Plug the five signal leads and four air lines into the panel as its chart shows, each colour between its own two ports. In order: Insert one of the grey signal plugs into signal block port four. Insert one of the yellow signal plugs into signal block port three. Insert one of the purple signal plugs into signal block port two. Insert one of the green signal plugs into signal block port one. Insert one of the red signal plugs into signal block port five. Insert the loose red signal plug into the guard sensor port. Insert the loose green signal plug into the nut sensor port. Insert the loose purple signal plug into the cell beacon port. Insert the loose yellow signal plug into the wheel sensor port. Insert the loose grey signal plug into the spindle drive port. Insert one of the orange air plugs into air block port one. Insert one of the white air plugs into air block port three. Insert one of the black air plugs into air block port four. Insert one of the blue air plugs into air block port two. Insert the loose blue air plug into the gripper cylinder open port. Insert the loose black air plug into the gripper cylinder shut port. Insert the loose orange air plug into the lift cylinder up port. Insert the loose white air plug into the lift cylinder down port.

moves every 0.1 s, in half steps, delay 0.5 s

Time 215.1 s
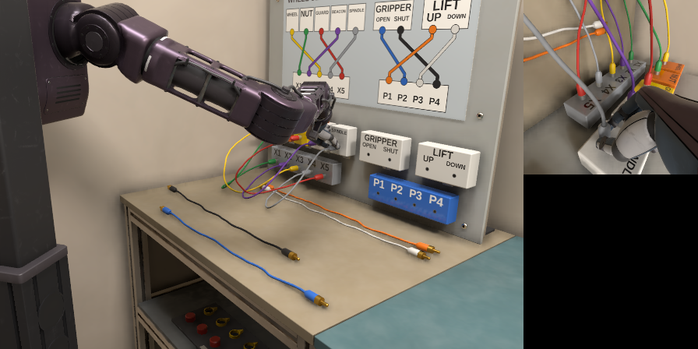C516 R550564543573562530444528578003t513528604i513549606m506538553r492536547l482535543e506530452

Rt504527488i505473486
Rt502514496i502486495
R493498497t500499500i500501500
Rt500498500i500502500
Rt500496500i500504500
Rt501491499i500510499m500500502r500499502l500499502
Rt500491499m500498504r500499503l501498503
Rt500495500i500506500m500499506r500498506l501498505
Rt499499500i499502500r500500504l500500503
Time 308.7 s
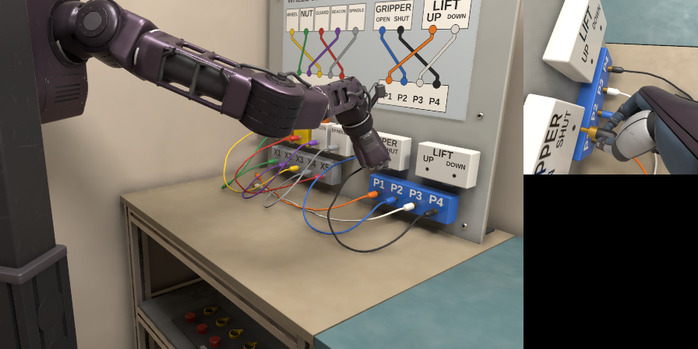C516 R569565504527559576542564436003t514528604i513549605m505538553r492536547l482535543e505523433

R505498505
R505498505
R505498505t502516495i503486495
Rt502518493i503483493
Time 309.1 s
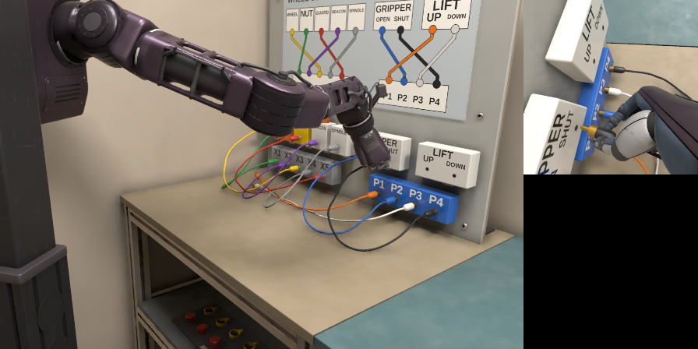C516 R571565505525559577542564436004t515528605i513549605m505538553r492536547l482535543e506522435

Rt504521491i504480491
Rt504523490i504477489
Rt505525488i505475487
R499498504t506528487i506472486
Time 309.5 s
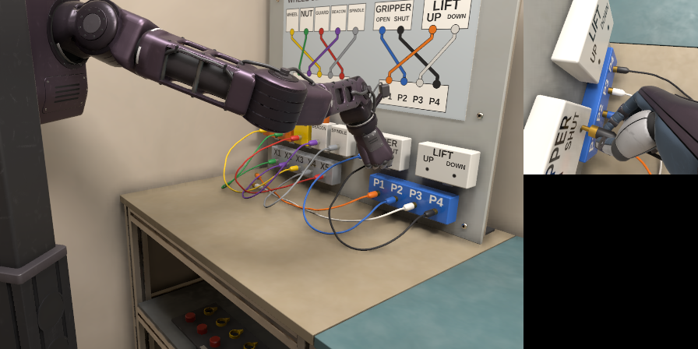C516 R572565506525559577543564436004t513528604i513550605m505538553r492536547l482535543e506522436

R494498501
R492498499t505527487i506472485
R489500496
R489500496t502521492i504479491
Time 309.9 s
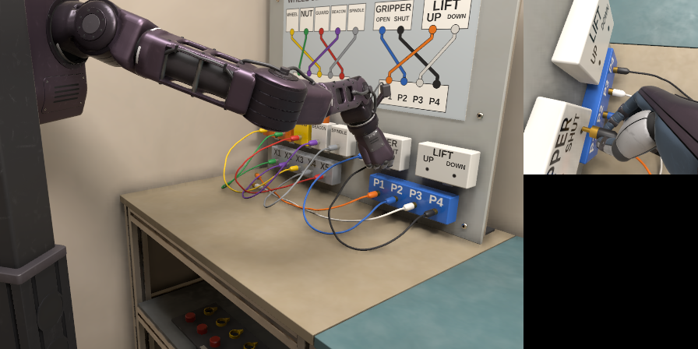C516 R572565506525559577542564436003t513529604i513550605m505538553r492536547l482535543e506521436

Rt501513496i502487495
R496498499
hold
Rt501514495
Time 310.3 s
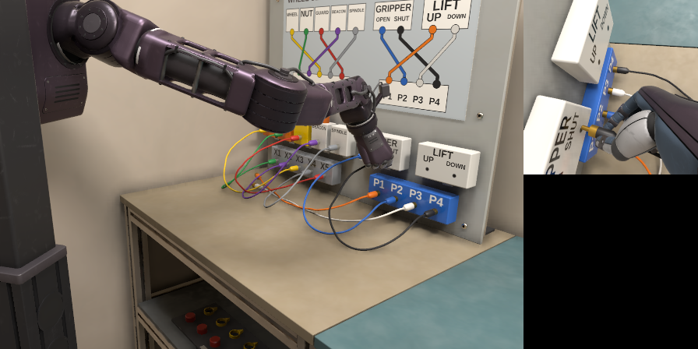C516 R571564506525559577543564436002t515529604i513549605m505538553r492536547l482535543e506522435

hold
R498498500500498500500
R500500502502492498500
R503502504503484493500
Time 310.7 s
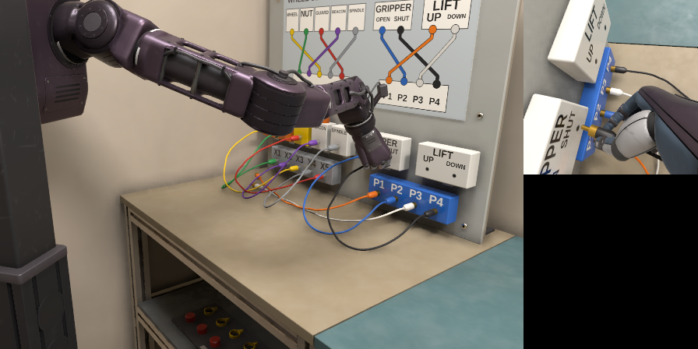C516 R570564505525559577543564436004t514528605i513550605m505538553r492536547l482535543e505523435

R505502503
R505500505502494498500
R503498508
R503498506
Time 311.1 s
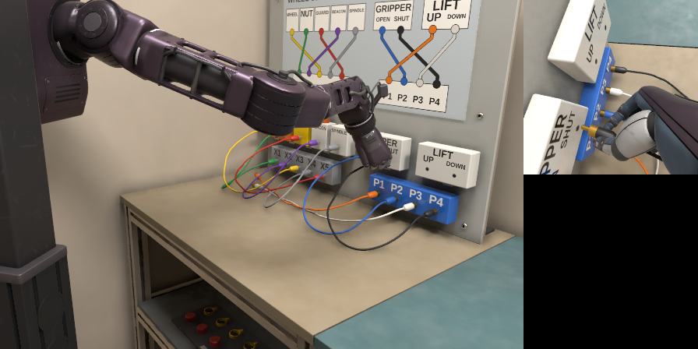C516 R570564505524559577544564438003t514528604i513550605m505538553r492536547l482535543e505523434

R503498504
R500498502
hold
Rt502516494i503484494
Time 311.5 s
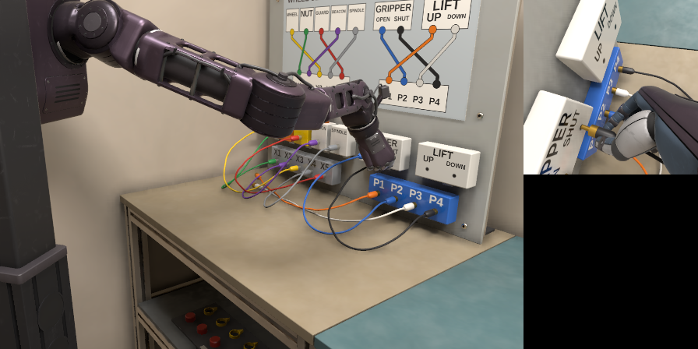C516 R572565506520557580549564441003t514528604i513550605m505538553r492536547l482535543e505523435

Rt501514495i502486495
R501498504t502518493i503482493
R503498508t502520492i504479491
R506496511t502517494i503482493
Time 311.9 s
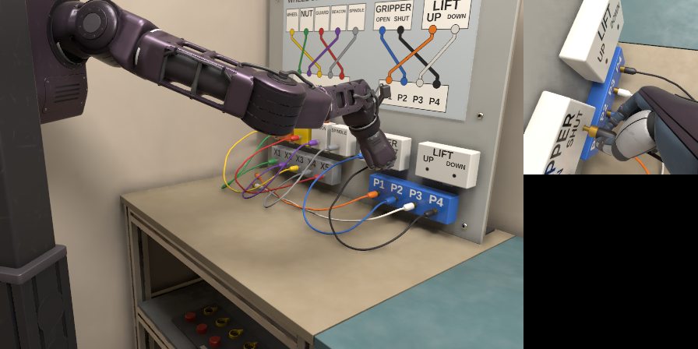C516 R572565506520557580549564441003t514528604i513550605m505538553r492536547l482535543e506523435

R509496515t503520492i504479491
R509494515t504522490i505477489
R506496509t504525489i506474487
Rt505527487i506471485
hold
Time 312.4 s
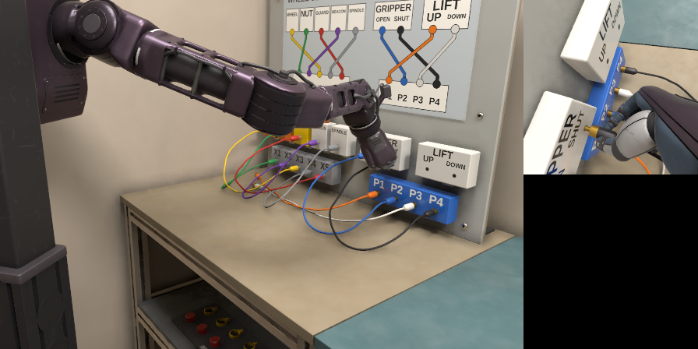C516 R573565507520557579549564441003t513529604i513550606m505538553r492536547l482535543e506522436

hold
Ri506472485
R504498509
R506498513
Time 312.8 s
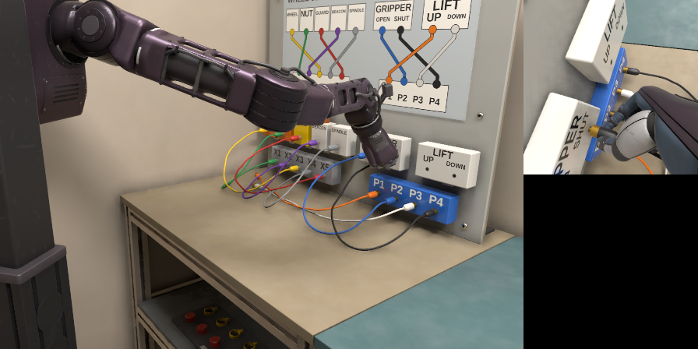C516 R574564507520557579549564441002t513529604i513550606m505538553r492536547l482535543e507522438

R509496517
R510494521e507490515
R509496519
R507496515
Rt504526488
hold
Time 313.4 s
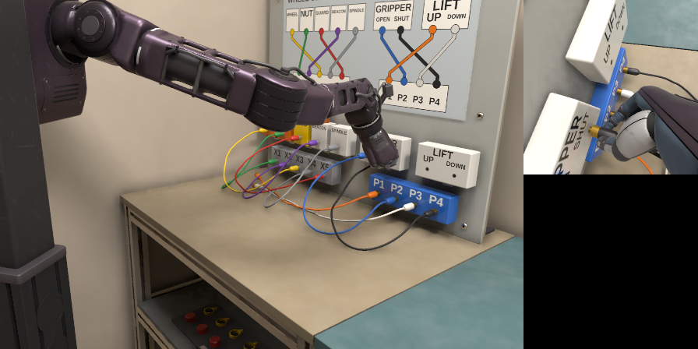C516 R574564508520558579549564441002t512530604i513550606m505538553r492536547l482535543e507522439

hold
R501498508
R498500500
R493502497
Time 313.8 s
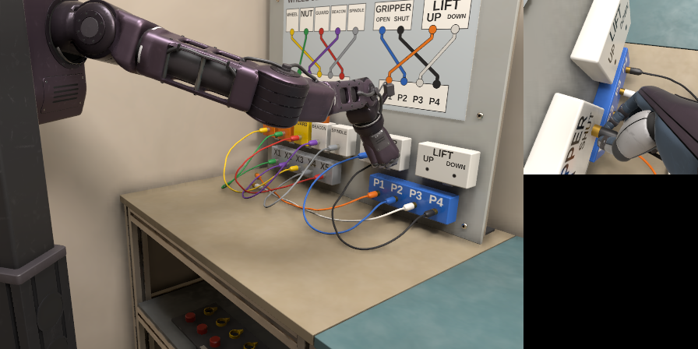C516 R575564509520558579549564441002t512530604i513551606m505538553r492536547l482535543e508520440

R491502494
hold
hold
hold
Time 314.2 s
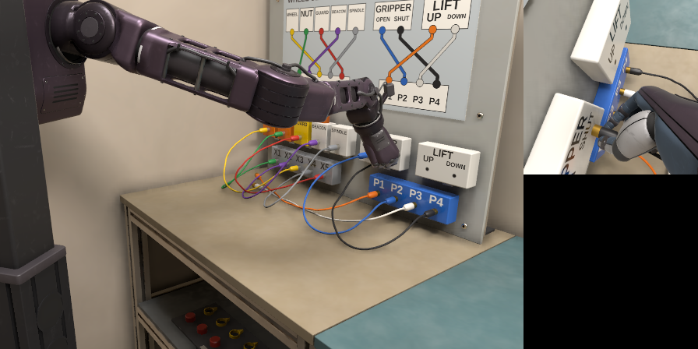C516 R574564509520557579549564441002t512530604i513551606m505538553r492536547l482535543e507521439

Rt501514495i503485494
Rt499500500i500499500
Rt500498500i500502500
R495500497t500496500i499504500
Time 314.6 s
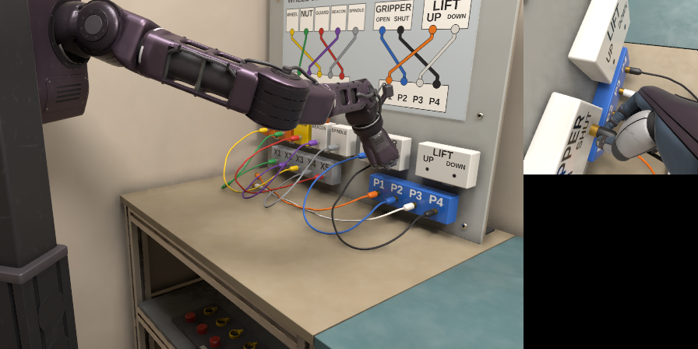C516 R574564508521557580549564441002t514529604i513550606m505538553r492536547l482535543e507521437

Rt499491499i499509499m500500502r500500501l500500501
Rt498491500m500499505r500497503l500498504
Rt499494500i500505500m500499504r500498505l500499503
Ri500501500m500499506r500499503l501498503
Rm500500505r500500502l501499504
Rr500500502
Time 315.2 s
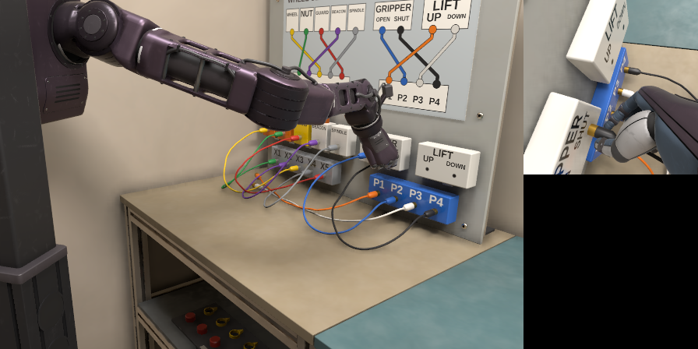C516 R574565508520557580549564441009t514525604i513555606m505538553r492536547l482535543e507521437

hold
Rm500500501r500500502
R494490489r500500502
R488476470m500500501l500500501
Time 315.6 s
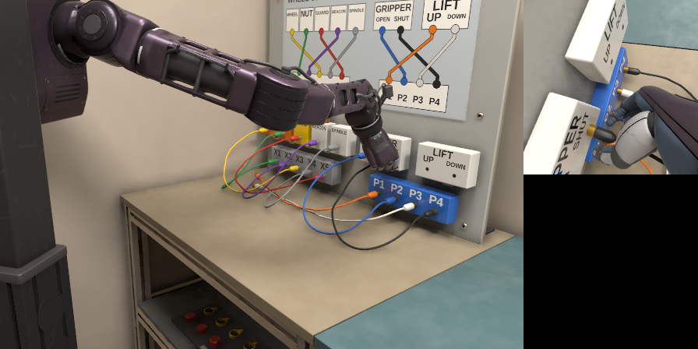C516 R574565508520557579549564441017t513519604i513560605m505537560r492534551l482533547e507521437

R481446463506494497500m500500501r500500502
R477412472511482494500
R475392494518468489500
R475392517523454484500
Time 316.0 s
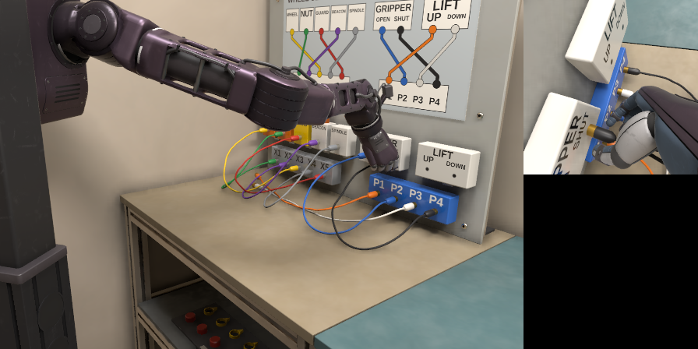C516 R574564507520557579549564441017t513519604i513560605m505537561r492534554l482532549e506521436

R477402532523446482500
R476416539521442480500e507490505
R473434541517442479500
R469452540510442476500
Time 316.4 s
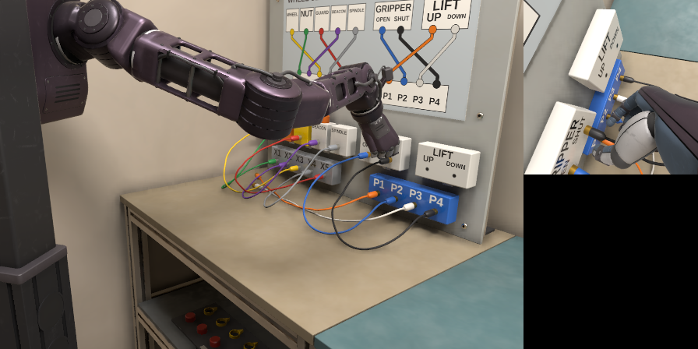C516 R569549502514551585558566451017t513519604i513560605m505537562r492534556l482532550e503523428

R466470537501442473500
R461488533495444472500
R459508530487446470500
R456524526482448469500
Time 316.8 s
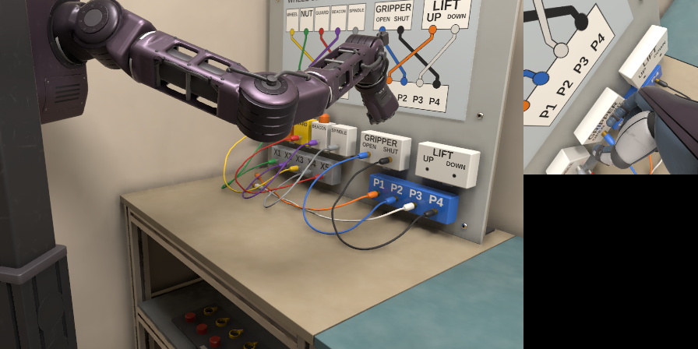C516 R564532509485539591578561487017t513519604i513560605m505537562r492534556l482532550e503522428

R455540522476452466500
R454552516471454464500
R453564512467458463500
R453576508465462464500e504484497
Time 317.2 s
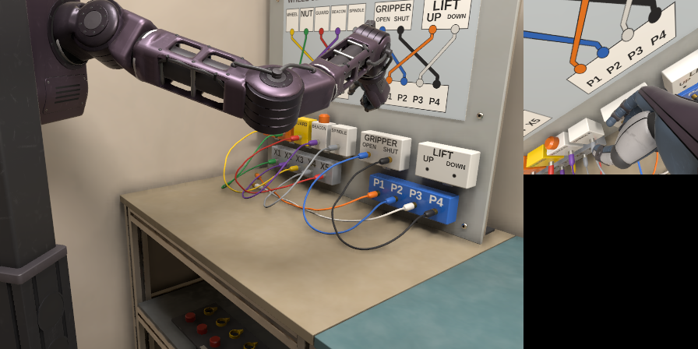C516 R556529515459546579587546518017t513519604i513560605m505537562r492534556l482532550e506520432

R454582506463466462500
R454590504463468462500
R456594502462470460500
R457602499460470460500
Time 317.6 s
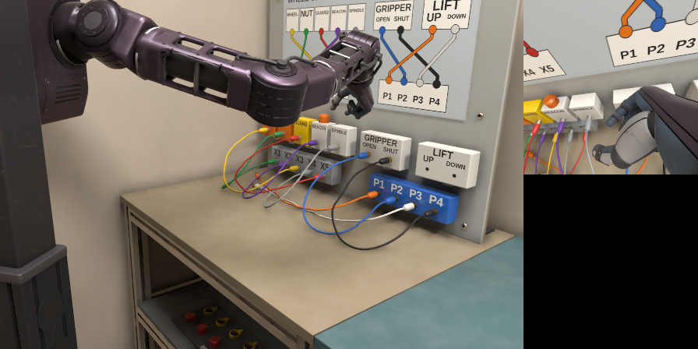C516 R547540518452570553587530539017t513519604i513560605m505537562r492534556l482532550e507518433

R462602501463474462500e523436541
R471592499467478465500e532386576
R479582496470482469500e527370617
R481578497478486478500e513416622
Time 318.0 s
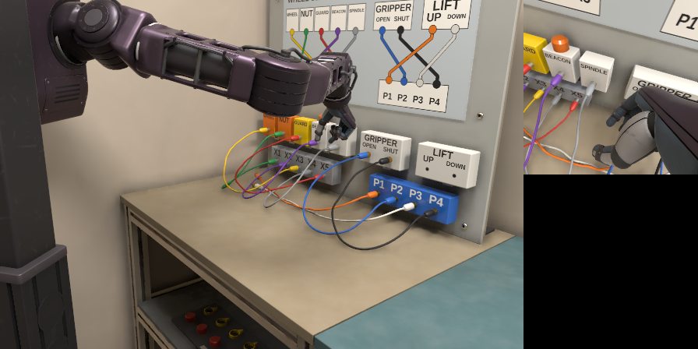C516 R539559517465591522583519553017t513519604i513560605m505537562r492534556l482532550e508514433

R485576505488490488500e503478599
R493552505495496495500e499502565
R496524501
hold
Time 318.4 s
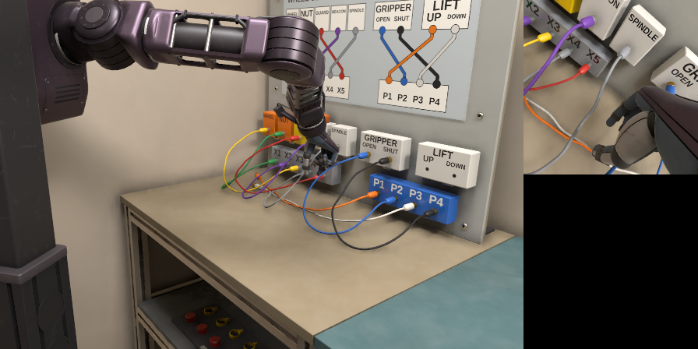C516 R534578516488599494578513562017t513519604i513560605m505537562r492534556l482532550e513495447

hold
hold
hold
hold
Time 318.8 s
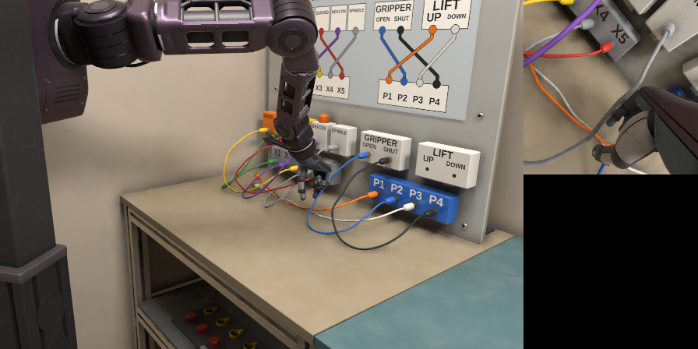C516 R533589516494599488575512565017t513519604i513560605m505537562r492534556l482532550e513492462

R500504500
R498518500e500520500
R498530500e500534498
R498532498e500534498
R498518500e500518500
Re500508502
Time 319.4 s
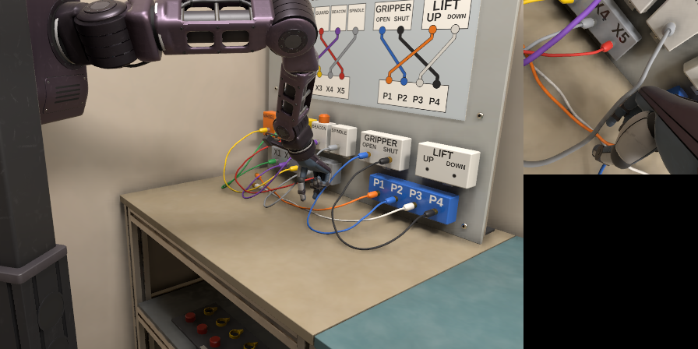C516 R532589516494599488575512565017t513519604i513560605m505537562r492534556l482532550e513492462

hold
R498500498l500501500
hold
hold
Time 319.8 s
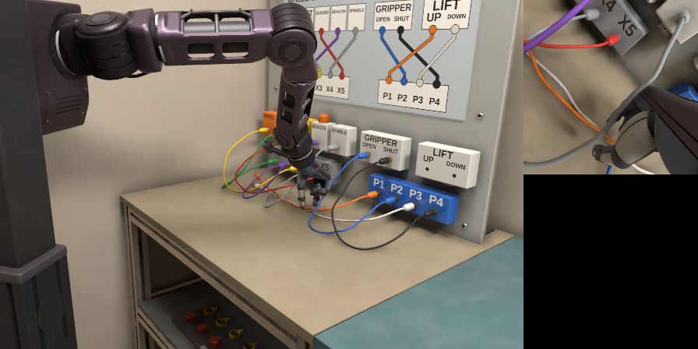C516 R533595516494599488575512565017t513519604i513560605m505537562r492534556l482532550e513498462

hold
R503502491
R505504485e501502492
R501506484e500496498
R492504489
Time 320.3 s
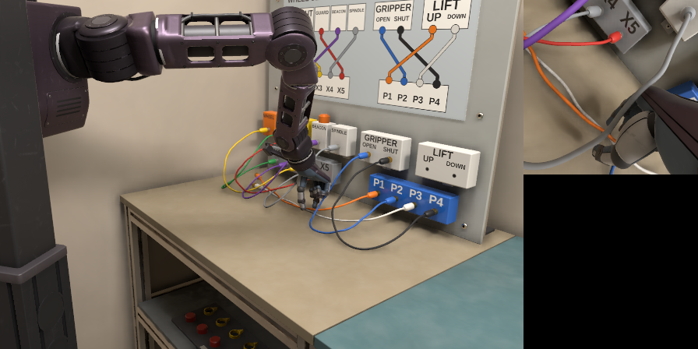C516 R533595516494599488575512564017t513519604i513560605m505537562r492534556l482533550e513498462

R484502491
R482502489
R483504487
R481508487
R479508485
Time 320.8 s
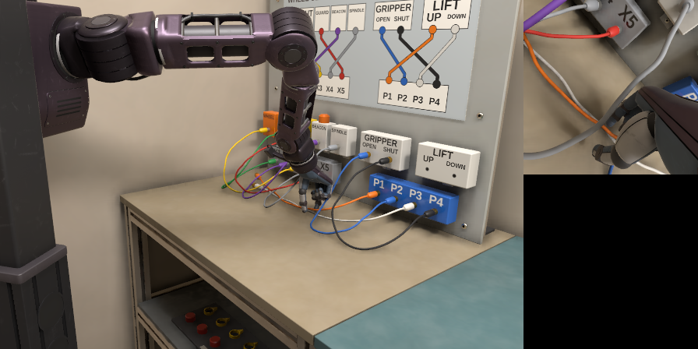C516 R533596514494599488575512564017t513519604i513560605m505537562r492534556l482533550e513498461

R475504486
R482502489
hold
Ri500499500
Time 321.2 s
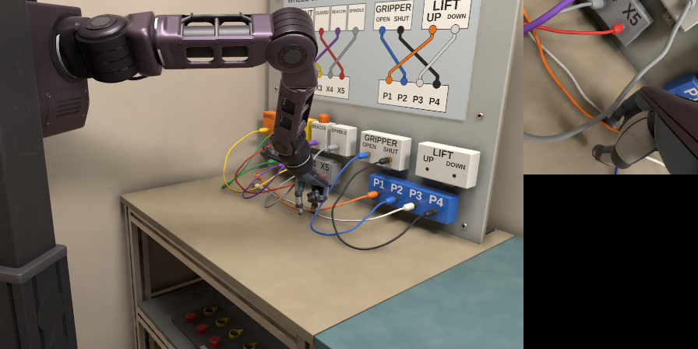C516 R530597512494599488575512564017t513519604i513560605m505537562r492534556l482533550e513499458

hold
hold
R495502497
R491502495i501498500
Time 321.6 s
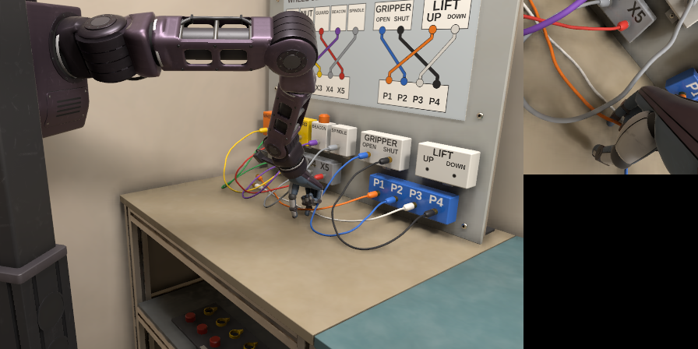C516 R527598509495599488575512565017t513519604i512560605m505537562r492534556l482533550e513500455

R488502492
R488502492
R488502492i500498500
R486502492
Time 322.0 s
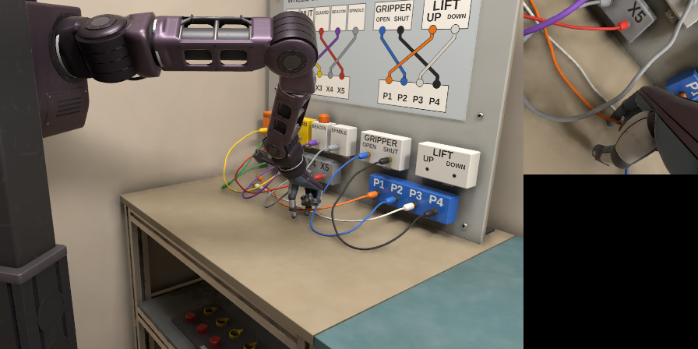C516 R527598509494599488575512565017t513519604i512560605m505537562r492534556l482533550e513500455

R486502492498502500500
R488502490
R488502490
R488502490
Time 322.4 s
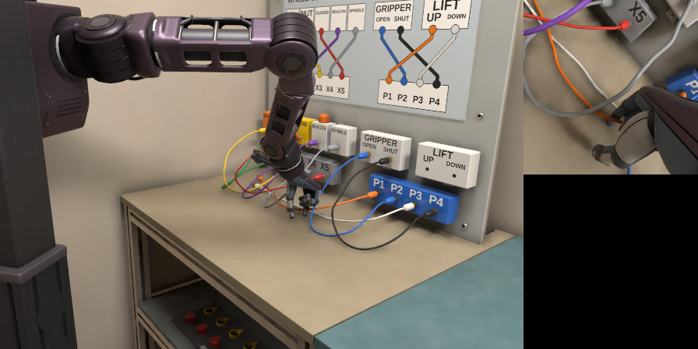C516 R525598508495599489575512565017t513519604i513560605m505537562r492534556l482533550e513501453

R488502492
R486502492498500500500
R486502492
R486502492e500500498
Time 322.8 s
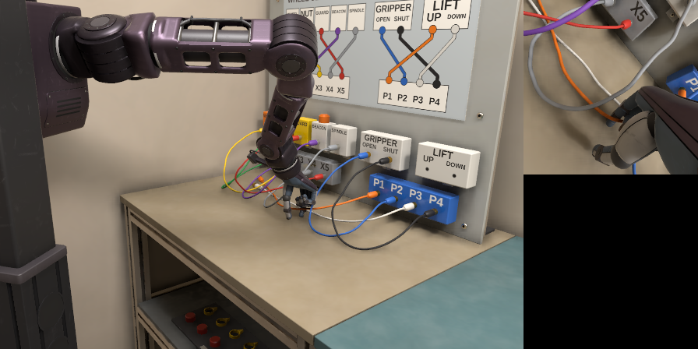C516 R523598507494599488576512564017t513519604i513559605m505537562r492534556l482533550e513502451

R488502490e500498500
R488502490498500500500e500498500
R488502490e502500498
R488502490
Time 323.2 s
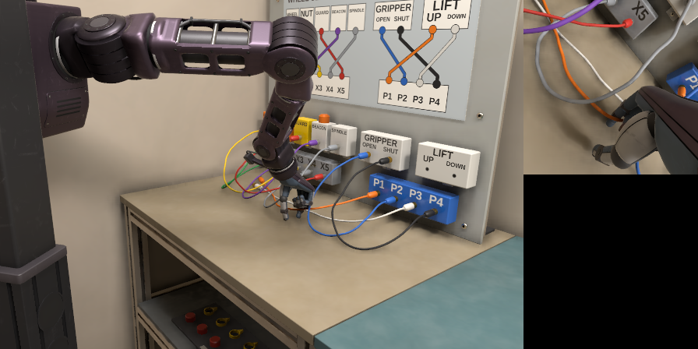C516 R521598505495599488576512564017t513519604i513559605m505537562r492534556l482533550e513503449

R488502490
R486502490498500500500
R486502492
R488502492498502500500
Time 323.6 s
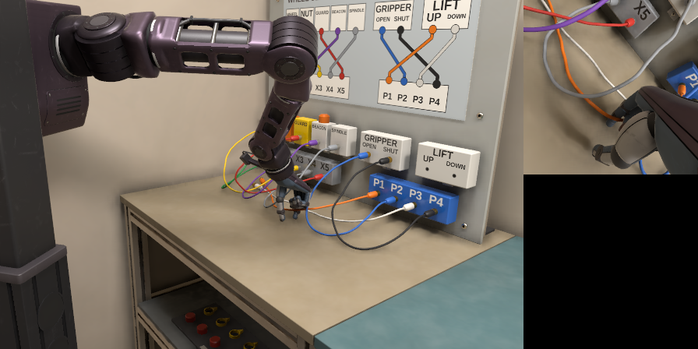C516 R519598504495599487576512564017t513519604i513559605m505537562r492534556l482533550e513502448

R488502492
R488502490
R486502490
R486502490
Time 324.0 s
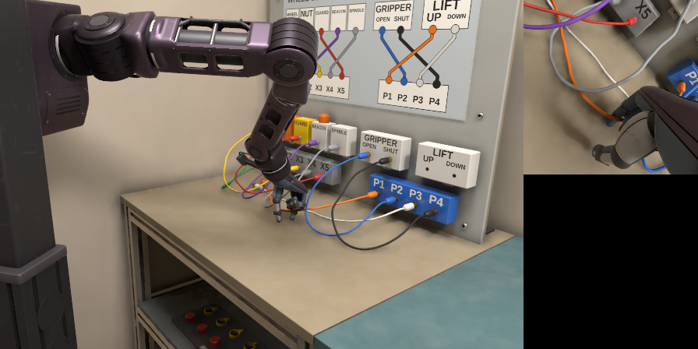C516 R517598502495599487576512564017t513519604i513559605m505537562r492534556l482533550e513503446

R486502490
R486502492498500500500
R488502492
R488502492i500499500
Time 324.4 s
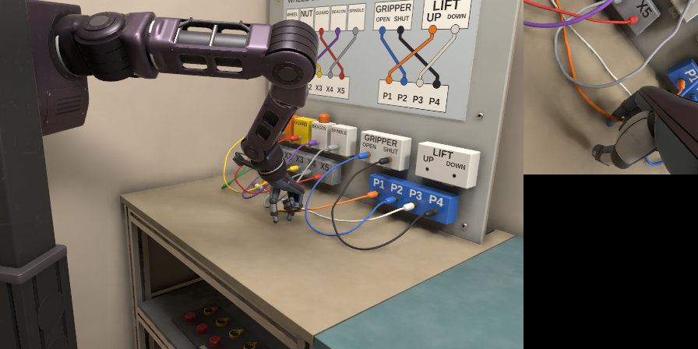C516 R515598501495599487577512563017t513519604i513560605m505537562r492534556l482533550e512505444

R486502490
R486502490
R486502490
R488502490498502500500
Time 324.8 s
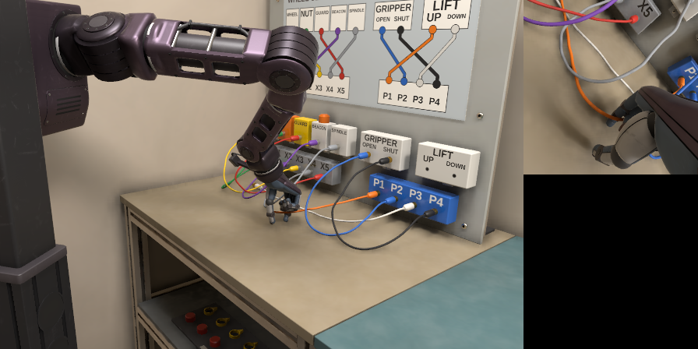C516 R513598500495599487577512563017t513519604i513560605m505537562r492534556l482533550e512507441

R488502492i500498500
R486502492
R486502492
R486502490i500497500
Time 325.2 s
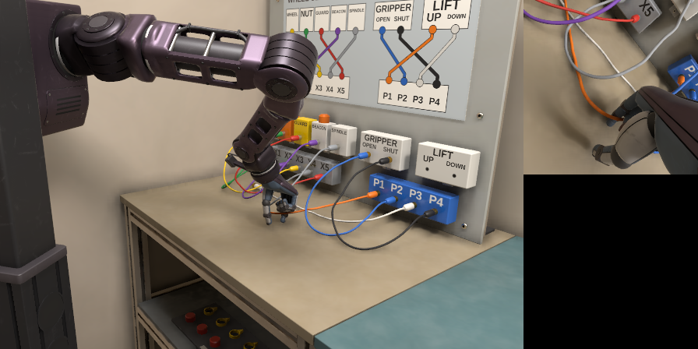C516 R511598498495599487577512563017t513519604i512560605m505537562r492534556l482533550e510510437

R488502490498500500500
R486502492
R486502492
R486502492i501497500
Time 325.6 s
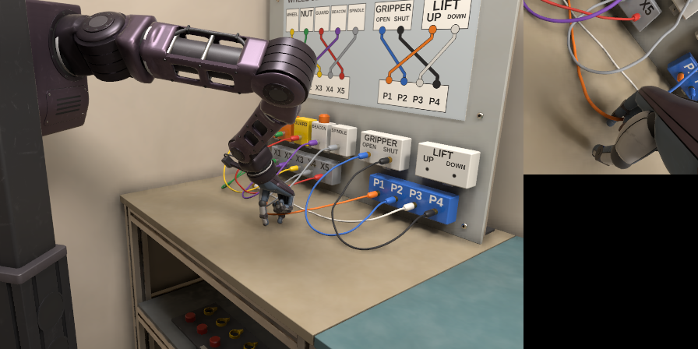C516 R509598497495599486577513562018t513519604i512561605m505537562r492534556l482533550e510511435

R488502492
R488502492498500498500
R489502494
hold
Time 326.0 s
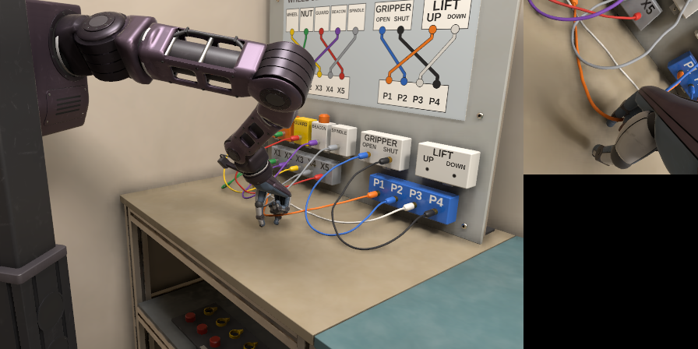C516 R507598495495599486577513562017t513519604i512560606m505537562r492534556l482533550e509513433

hold
hold
Ri501498499
hold
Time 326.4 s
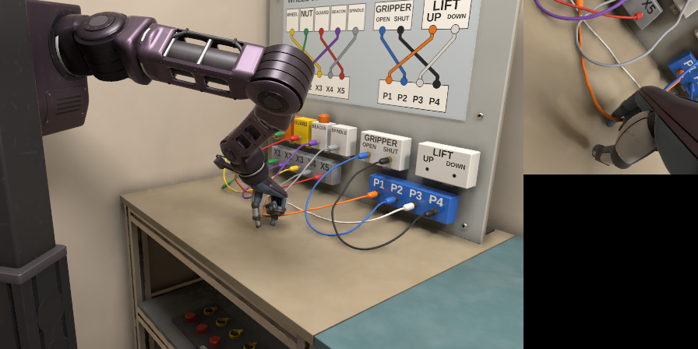C516 R505597494496599485578512562017t513519604i513559606m505537562r492534556l482533550e509513432

Ri500498499
hold
hold
Ri500499500
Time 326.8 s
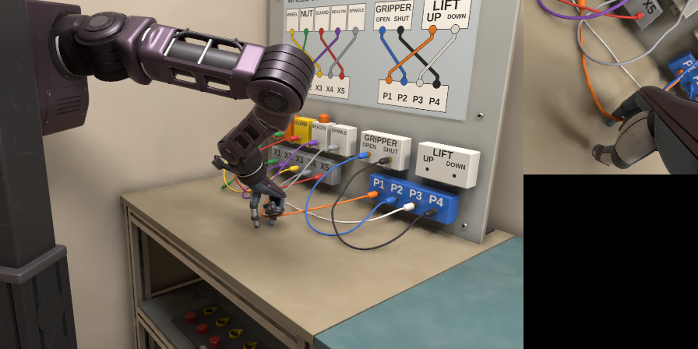C516 R505597494496599485578512562017t513519604i513559606m505537562r492534556l482533550e509513433

Rm499499500
Ri499500500
hold
hold
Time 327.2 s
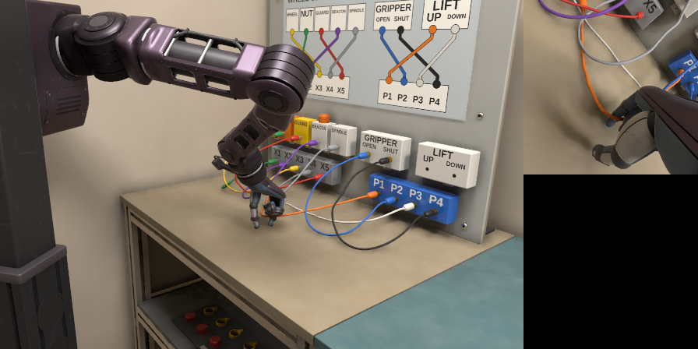C516 R505598493496599485577513562016t513519604i513558605m505537562r492534556l482533550e509513433

R504502489i500501500
R514500467498502498500e473522442
R523500449496504499500e459530420
R526500442495506497500i500501501e453530421
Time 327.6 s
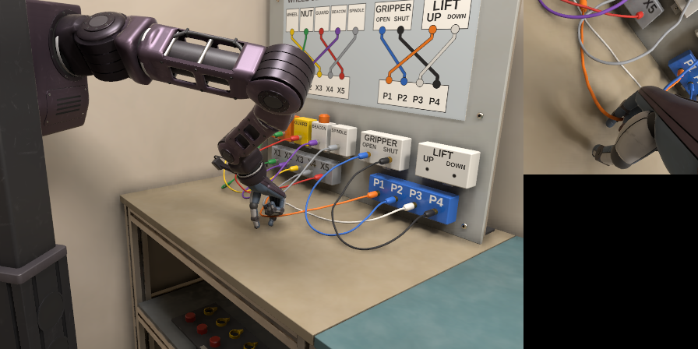C516 R505598493496599485577513562016t513519604i513558605m505536563r492534556l482533550e509513433

R529500446495504497500e453526429
R529500448493504497500e455522439
R531500448e453518443
R534500449e452518450
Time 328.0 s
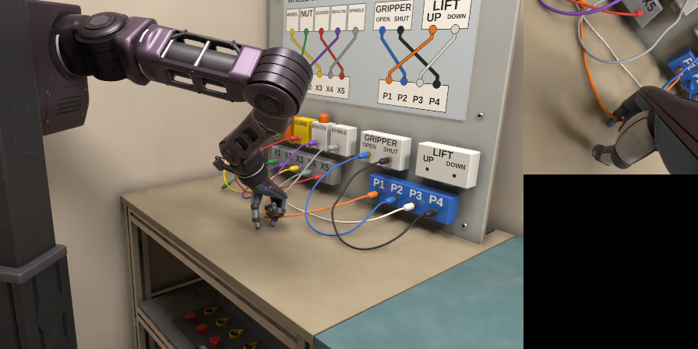C516 R506598490496599484578513561016t513519604i513559605m505536562r492534556l482533550e504517423

R538500451498502498500e453520455
R541500454i499500500e457520461
R543500458e465516472
R544502460e472512479
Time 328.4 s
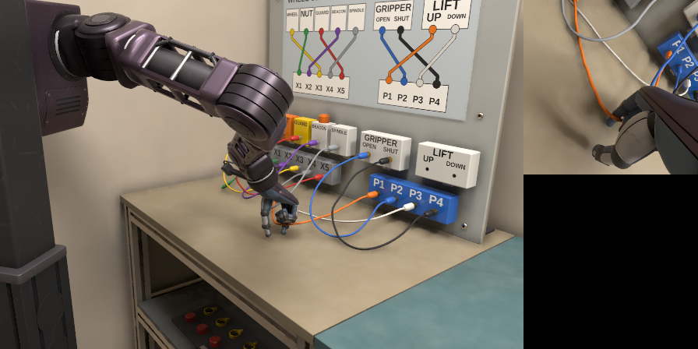C516 R512597479497598481580514559017t513519604i513560606m505536562r492534556l482533550e495521411

R542502462e476508482
R542500462e481508487
R528492477e482514491
R504478501e483520495
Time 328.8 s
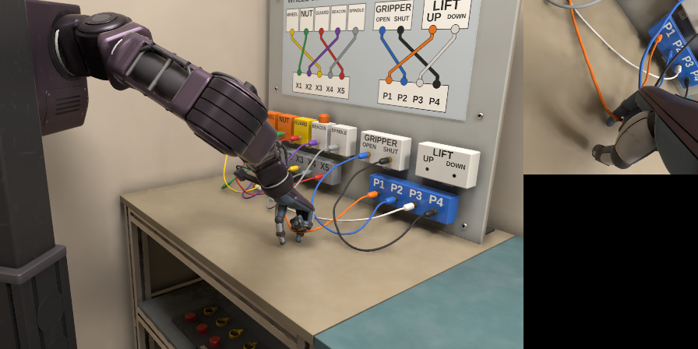C516 R520597469497598480580514558017t513519604i513560606m505536562r492534556l482533550e487525403

R487458519e483524497
R483438521i500499499e481524497
R488444514e486520499
hold
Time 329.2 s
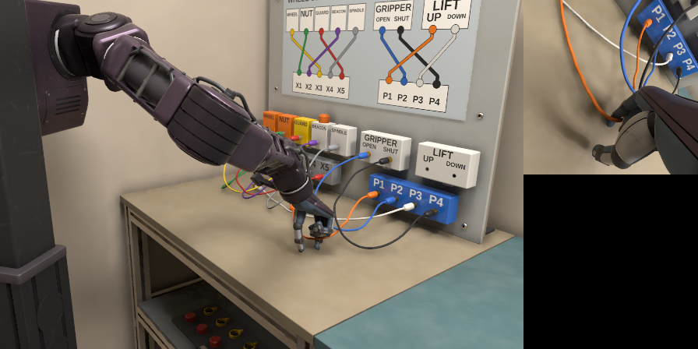C516 R529597461497598480580514558017t513519604i512560606m505536562r492534556l482533550e482527400

R498494502
hold
hold
hold
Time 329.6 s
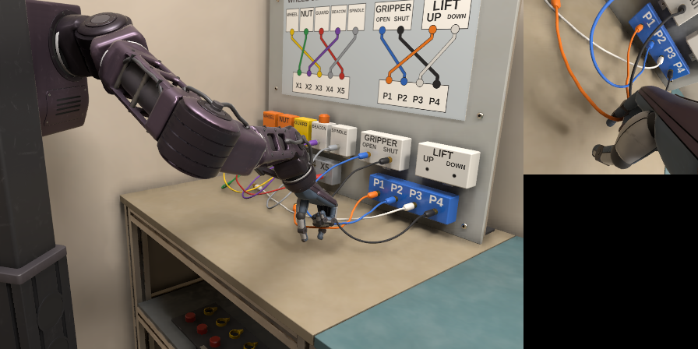C516 R527588463497598480580514558017t513519604i512560605m505536562r492534556l482533550e479531399

hold
hold
hold
R496500503
